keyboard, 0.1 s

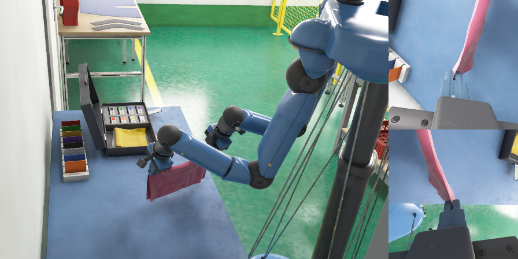R 126 942 1472, -31 90 32, -54 -44 72, 2. L -70 942 1324, -22 89 39, 54 44 -72, 2. Base. Camera 1102, 4 50 87, 100 -8 0

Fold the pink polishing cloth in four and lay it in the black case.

R> d4 f8 w5 k1 e1 z2 L> d2 f8 w7 k1 e1 z2
